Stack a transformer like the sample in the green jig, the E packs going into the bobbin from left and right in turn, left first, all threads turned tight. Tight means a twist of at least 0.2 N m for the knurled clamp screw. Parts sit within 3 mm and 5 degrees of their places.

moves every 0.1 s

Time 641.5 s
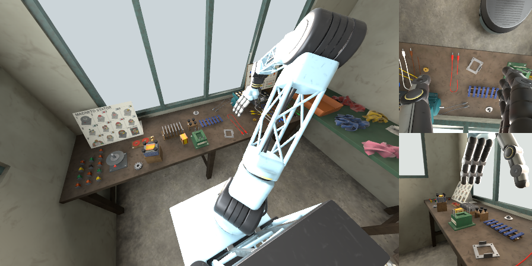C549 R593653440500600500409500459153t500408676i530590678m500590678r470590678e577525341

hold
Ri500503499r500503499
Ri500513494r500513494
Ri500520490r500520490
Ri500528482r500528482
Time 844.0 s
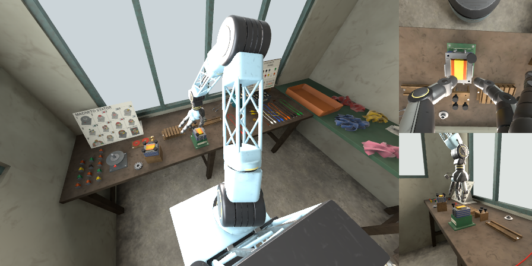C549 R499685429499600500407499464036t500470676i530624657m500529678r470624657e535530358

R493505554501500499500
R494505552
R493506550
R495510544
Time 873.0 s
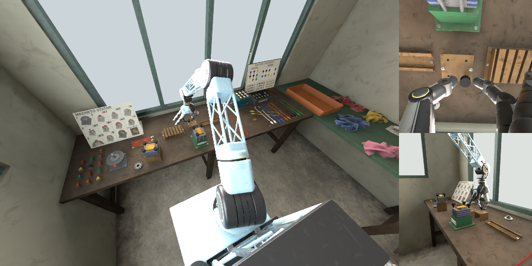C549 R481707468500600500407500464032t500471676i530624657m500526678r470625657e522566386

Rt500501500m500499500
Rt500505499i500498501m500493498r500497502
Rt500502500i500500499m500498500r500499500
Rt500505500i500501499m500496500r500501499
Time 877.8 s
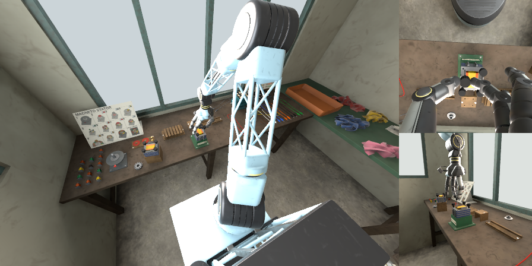C549 R514677419500600500407500463020t500477675i530595676m500520677r470597676e543521346

R503502501
R505502501500500501500
R505503501
R504503501501500501500
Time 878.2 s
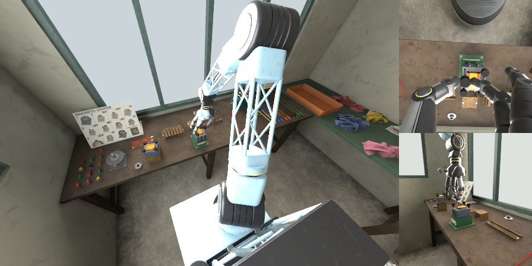C549 R516678419499600500407499463020t500477675i530595676m500520677r470597676e544522347

R502503501
R501503500
R500504499
R500506499
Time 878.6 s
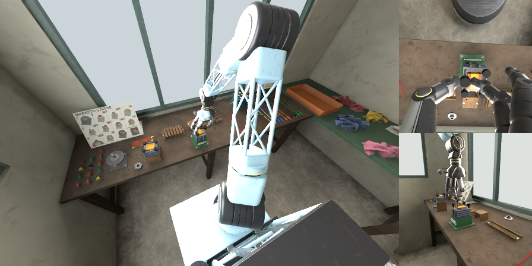C549 R516679419498600500407499463020t500477675i530595676m500520677r470597676e545522348

R500506499
R500505500
R500505500
R500505500
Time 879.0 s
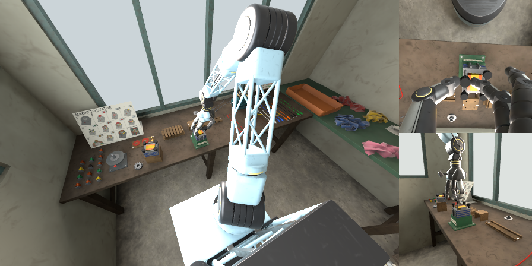C549 R516682419498600500407499463020t500477675i530595676m500520677r470597676e544524349

R500505500
R500505500
R500506500
R500506500
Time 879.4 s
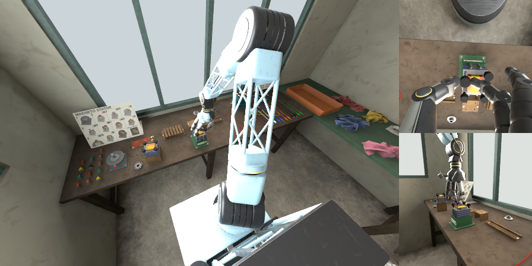C549 R517684419498600500407499463020t500477675i530595676m500520677r470597676e544525351

R500506500
R500505500
R500505499
R500505499
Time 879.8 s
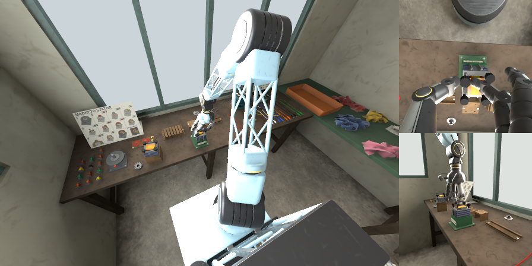C549 R517686419498600500407499463020t500477675i530595676m500520677r470597676e544526352

R500506500
R500506500
R500506500
R500505500
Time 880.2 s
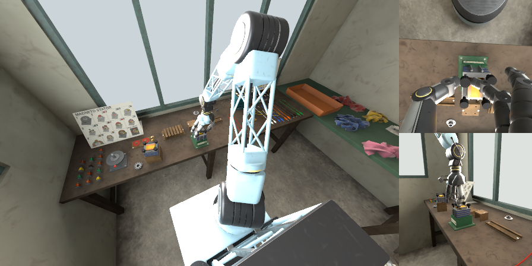C549 R517689419498600500407499463020t500477675i530595676m500520677r470597676e544527354

R500505500
R500505500
R500506500
R500506500
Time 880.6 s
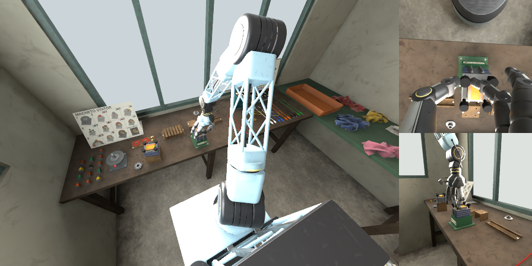C549 R516691419498600500407499463020t500477675i530595676m500520677r470597676e543528356

R500505500
R500500500
hold
R501500500
hold
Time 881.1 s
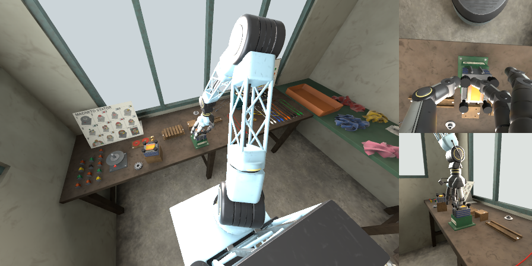C549 R516692419498600500407499463020t500477675i530595676m500520677r470596676e543529356

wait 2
Rt500508498m500486495r500499500
Rt500503499m500494498
Rt500499500m500500501r500501500
Rm500501500r500501500
Rt500499500
Rt500499500m500500499
hold
R500498500
R500495501499500499500t500499501i500515492m500501501r500513493
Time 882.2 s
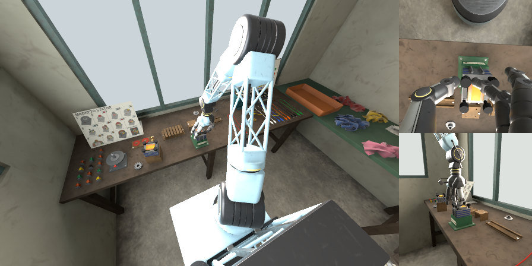C549 R517692419498600500407499463024t500475675i530595676m500523677r470597676e543528356

R498495498i500530481m500500501r500526482
R494497493r500525482
R492499485i500515489
R493499480i500505495r500510492
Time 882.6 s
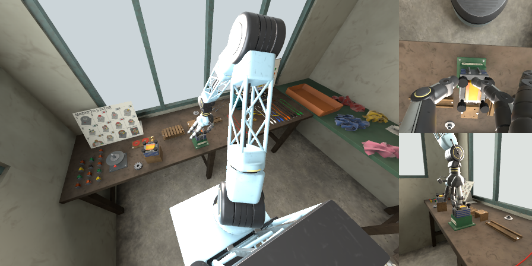C549 R515690416499600500407499463029t500471677i530622659m500523678r470620662e542527354

R505500487t500504499r500505496
R521501501500500500500t500505498i500503497r500503497
R521501517i500503497
R505500527t500501500i500503497
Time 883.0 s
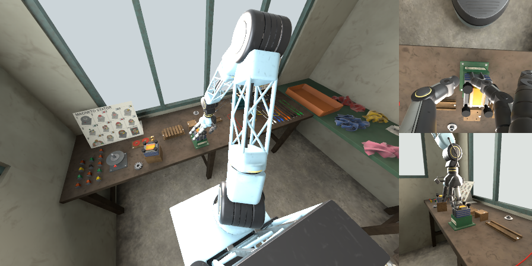C549 R520690416499600500407499464025t500475676i530621660m500523678r470624657e544527353

R494500530i500503497
R498500532i500503497m500494498
R494501516i500503497m500490497
R479500498m500489497
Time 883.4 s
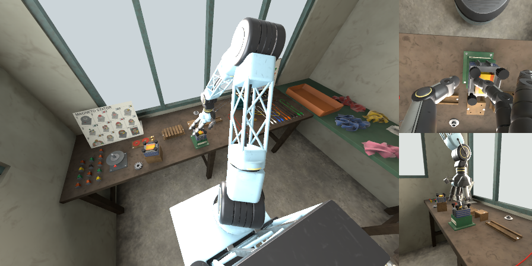C549 R518690426499600499407499463027t500475676i530619662m500525679r470624657e544531358

R478499481i500503497
R495499473i500506494m500499500
R506499471m500502501
R502501470t500503499
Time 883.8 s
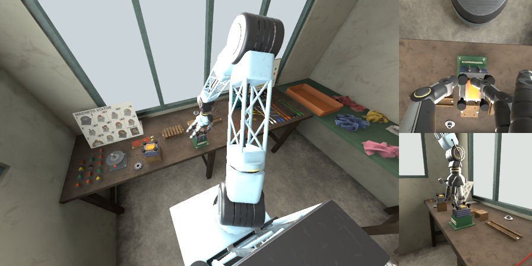C549 R514690417499600500407500463027t500471677i530618663m500521678r470624657e541527354

R505501484t500505498
R521501502
R522500518
R506500527t500501500
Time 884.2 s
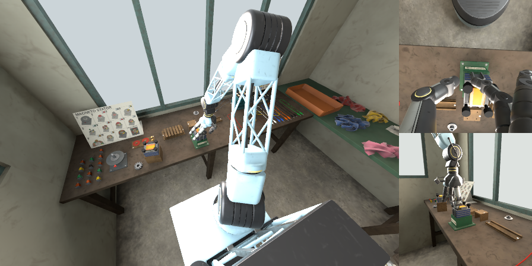C549 R520690416499600500407499463025t500475675i530619662m500523678r470624657e544527353

R494500529t500499501
R498500531
R494501517t500499500m500490497
R479500498m500489497
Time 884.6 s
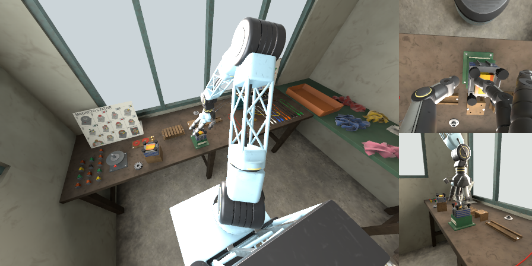C549 R518690426499600499407499463029t500474676i530619662m500526679r470624657e545531358

R478499482
R495499473m500499500
R506500471m500502500
R502501470m500502501
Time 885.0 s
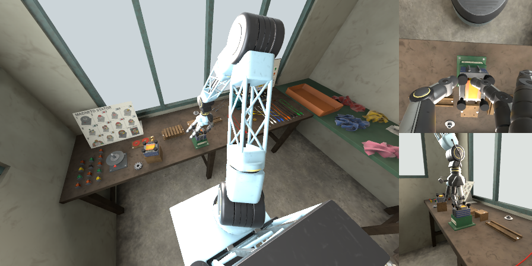C549 R514690417499600500407500463028t500471676i530619662m500521677r470624657e541527354

R506500484t500505499
R521500502t500505499
R522501518
R505501527t500501500
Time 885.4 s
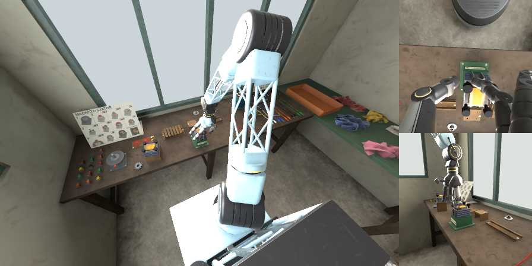C549 R520690416499600500407499463025t500475676i530619662m500523678r470624657e545527353

R495500530
R499500531t500499500
R494501517m500490497
R479500498m500489497
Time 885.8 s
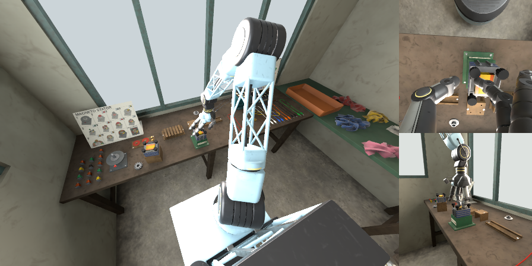C549 R518690426499600499407499463028t500475676i530619662m500526679r470624657e545531358

R478499481m500495498
R495499472m500499500
R505500471m500502501
R502501471t500503500
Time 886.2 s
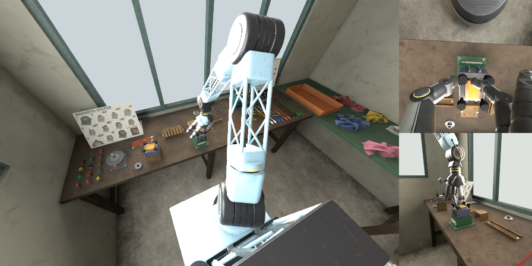C549 R514690417499600500407500463028t500471676i530619662m500522678r470624657e541527354

R506501485t500505499
R521501502
R522500518
R506500527t500501500
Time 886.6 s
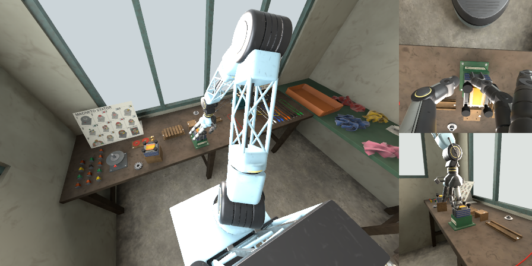C549 R520690416499600500407499463025t500475676i530619662m500523678r470624657e545527353

R495500529t500499500
R498501531m500494499
R494501517t500499500m500490497
R479500499m500488497
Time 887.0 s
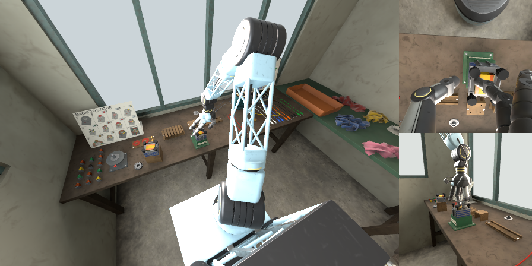C549 R518690426499600499407499463029t500474676i530619662m500526679r470624657e545531358

R475499491m500494498
R486500494m500500501
Rm500502501
hold
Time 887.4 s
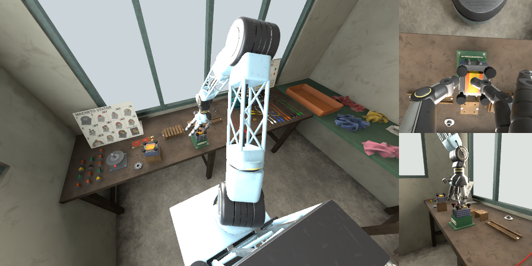C549 R512690424499600500407499463025t500474676i530619662m500522678r470624657e541530358

hold
hold
hold
R500500501
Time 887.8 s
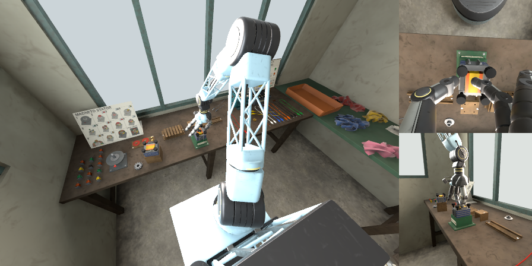C549 R512690424499600500407499463025t500474676i530619662m500523678r470624657e541530358

hold
hold
hold
R504500486500500499500
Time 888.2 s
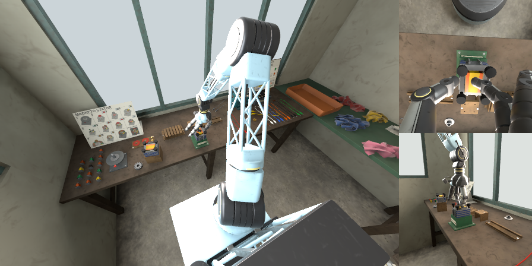C549 R512690424499600500407499463025t500474676i530619662m500523678r470625657e542530358

R508500473
R504499469
R501500472t500504499
R510501490t500506499
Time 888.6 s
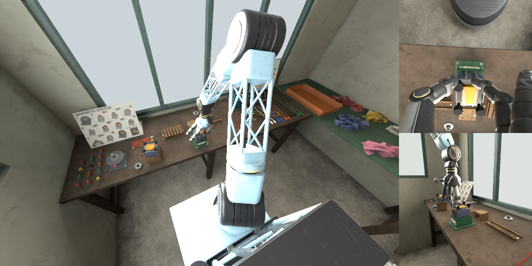C549 R514690413500600500407500463027t500472676i530619662m500523678r470625657e541526353

R523500507t500506499
R518500521t500502500
R501500528
R495501529t500499500
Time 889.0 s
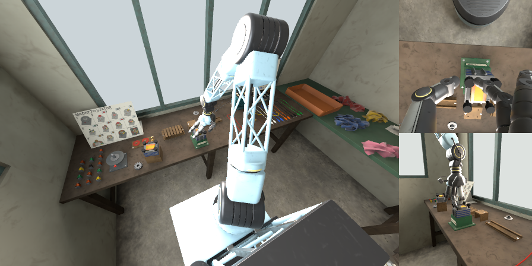C549 R519690419500600499407500463031t500475676i530619662m500529679r470625657e545528356

R499501528
R490501511m500491498
R477500493m500490497
R481499478m500496499
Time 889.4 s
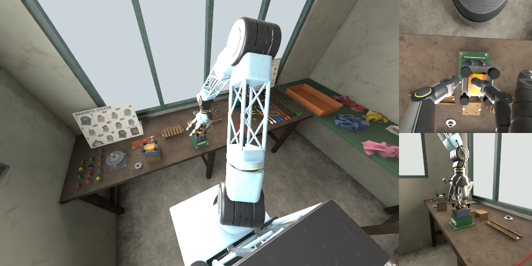C549 R513690423500600499407500463024t500475676i530619662m500522677r470625657e543530358

R499500472m500501500
R505500471m500502501
R501501473t500505499
R510501489
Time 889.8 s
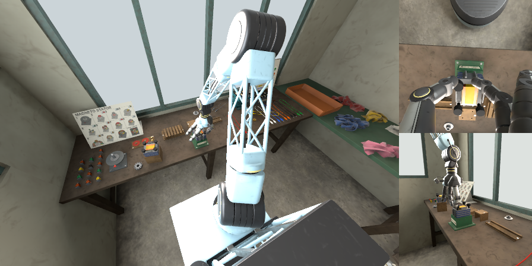C549 R514690413500600500407501463027t500473676i530619662m500523678r470625657e541526353

R524501507t500505499
R518500521t500502500
R501500528t500500501
R495500529t500499500
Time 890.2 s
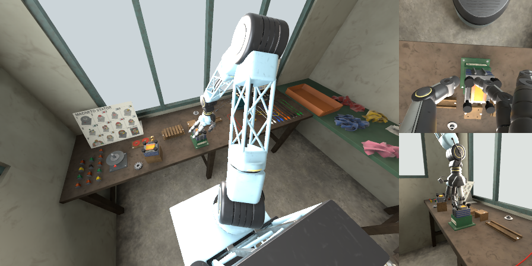C549 R519690421500600499407500463032t500475676i530619662m500530680r470625657e545528356

R499501528m500494498
R490501511m500491498e488504505
R476500493m500490498e480497498
R481499478m500496499e486491490
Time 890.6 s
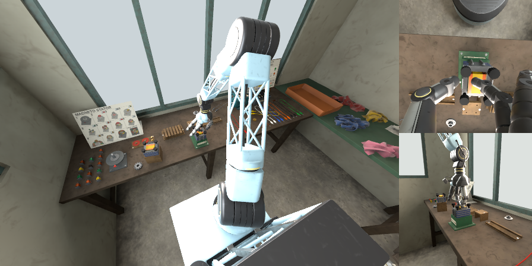C549 R513690423500600499407500463025t500474676i530619662m500522678r470625657e542530358

R499500471m500499500
R506500471m500502500
R501501473t500504500
R510501490t500505499
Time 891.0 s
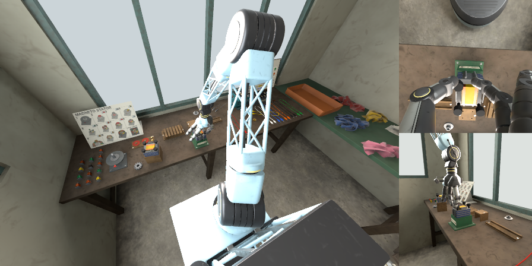C549 R514690413500600500407500463027t500473676i530619662m500523678r470625657e540526353

R524500507t500505499
R518500521t500502499
R501500528t500500501
R494501529t500499500
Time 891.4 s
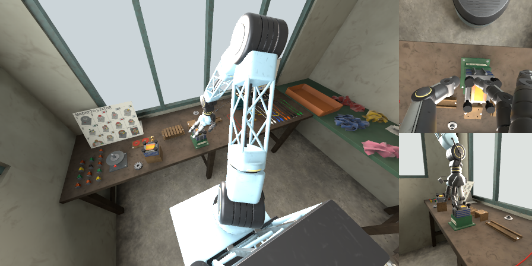C549 R519690419500600499407500463030t500475676i530619662m500529679r470625657e544528355

R499501528m500494499
R490502511m500491499
R477501493m500491499
R481499478m500497500
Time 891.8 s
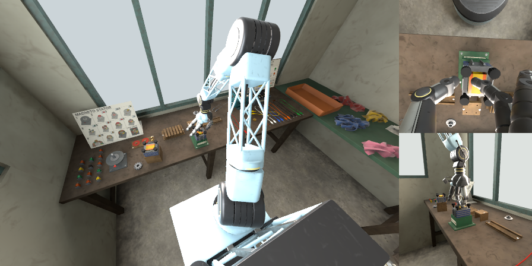C549 R514690424500600499407500463025t500475676i530619662m500522678r470625657e542530358

R499499471m500501500
R506500471
R501501473
R510501490t500505499
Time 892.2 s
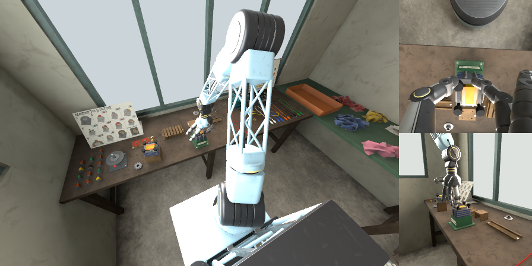C549 R514690413500600500407500463027t500473676i530619662m500523678r470625657e541526353

R524500507
R519500521t500502500
R501500528
R494501529t500499500
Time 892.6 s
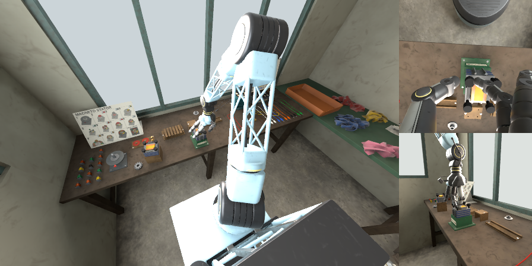C549 R519690421500600499407500463031t500475676i530619662m500529679r470625657e545528355

R498501528m500494499
R490502511m500492498
R477501493m500492498
R482500478m500497499
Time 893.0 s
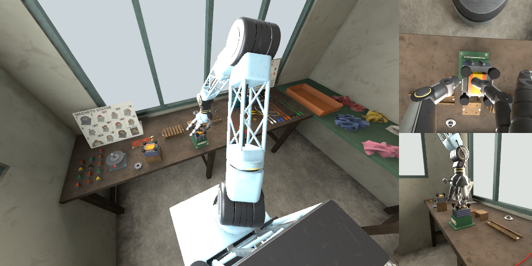C549 R513690423500600499407500463025t500474676i530619662m500522677r470625657e542530358

R499499472m500500501
R505499471
R501501473t500503500m500501501
R510502490t500504500m500501500
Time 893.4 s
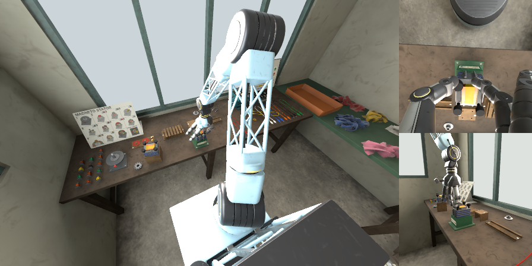C549 R514690413500600500407501463027t500473676i530619662m500523678r470625657e541526353

R525501507t500504500
R519500521t500501500
R501500528
R494500529
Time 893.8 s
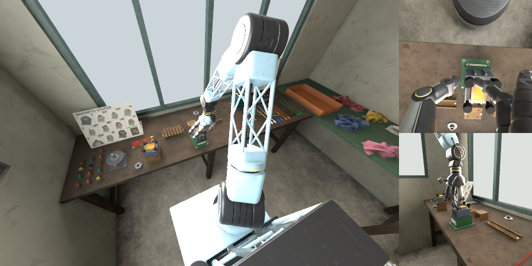C549 R519690421500600499407500463031t500475676i530619662m500529679r470625657e545528356

R498501529m500495499
R490502512m500492499
R476501495m500492498
R477499491m500497500
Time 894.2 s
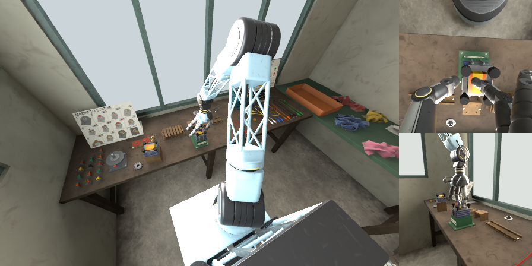C549 R514690425500600499407500463025t500475676i530619662m500523678r470625657e542530358

R491500496m500501500
Rm500501500
Rm500501500
hold
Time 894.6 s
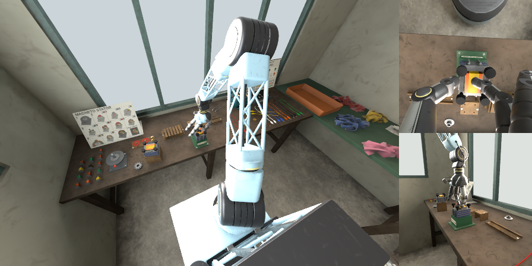C549 R512690424500600500407500463025t500475676i530619662m500523678r470625657e541530358

hold
R505500487
R508499474
R505499470
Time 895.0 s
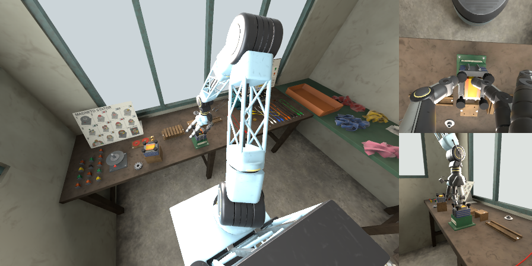C549 R514690418500600500407500463029t500471677i530619662m500523678r470625657e541528355

R502501472
R511502489t500504499
R523501507t500504499
R517500521t500501499
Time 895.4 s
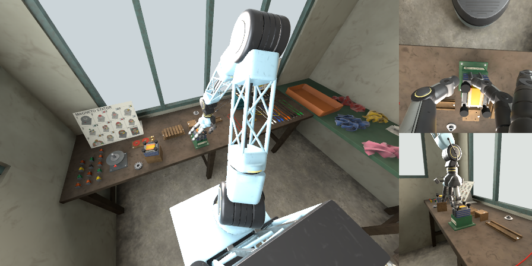C549 R520690415500600500407500463025t500475676i530619662m500523678r470625657e543526353

R501500529
R495500529
R499501529t500498501m500497500
R494503513
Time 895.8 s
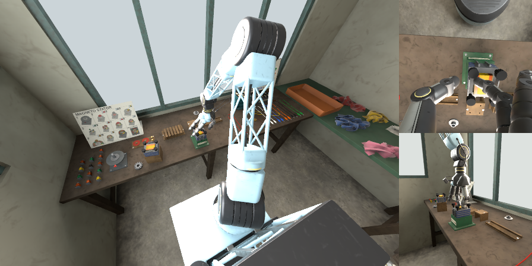C549 R519690426500600499407500463030t500474676i530619662m500527679r470625657e545530357

R485501497501498499500m500495499
R488500484501486499500
R501501479500473500500m500499500
R506503485500466501500m500501500
